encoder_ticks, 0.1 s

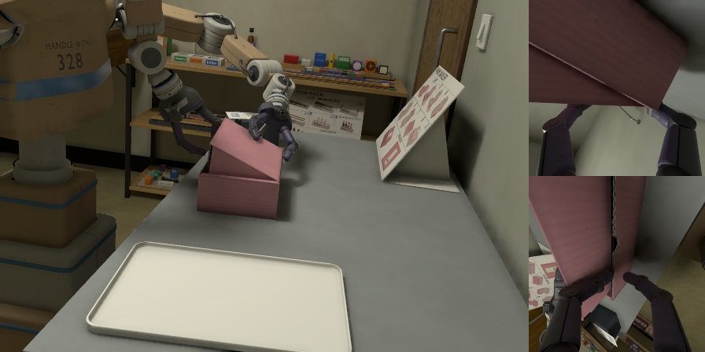R joints 117 -9 -111 116 -60 -25 25, 374 34 864, 50 30 -81, -84 -7 -54, 14, tips 0 -14 145, 0 17 146. L joints 84 35 -106 74 -7 41 11, 510 77 873, 9 -93 -36, 82 27 -51, 70, tips 0 43 146, 0 -43 146. Torso joints 406. Base. Camera 641 -1088 1212, -11 94 -33, 98 15 10
3376,1945,786,3371,1364,1761,2338,14,0,-14,145,0,17,146,3002,2451,839,2884,1970,2517,2177,70,0,43,146,0,-43,146,406,0,0,2048

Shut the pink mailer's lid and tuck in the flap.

3379,1945,794,3376,1360,1769,2344,20,0,-21,147,0,17,146,2997,2445,820,2882,1990,2513,2114,68,0,43,146,0,-41,147,406,0,0,2048
